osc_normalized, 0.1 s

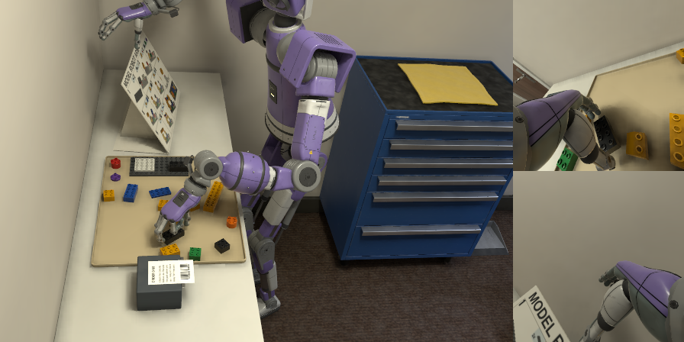R 476 -274 1206, 39 0 -92, 92 0 39, 96, tips 15 -12 123, 21 106 124, 4 106 125, -13 107 122. L 507 300 896, -1 0 -100, -95 -30 1, 77, tips 15 -1 124, 24 -93 126, 6 -93 125, -10 -40 66. Base. Camera 905 1318 1990, -42 -66 -62, -88 46 11

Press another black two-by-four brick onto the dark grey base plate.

[0.000, 0.000, 0.000, 0.000, 0.000, 0.000, -1.00, 0.000, 0.000, 0.000, 0.000, 0.000, 0.000, 0.000, 0.000, 0.000, 0.000, 0.000, 0.000, 0.000, 0.000, -0.018, 0.003, -0.004, 0.000, -0.61, 0.000, 0.000, 0.000, 0.000, 0.000, 0.000, 0.000, 0.000, 0.000, 0.000, 0.000, 0.000, 0.000, 0.000, 0.000]
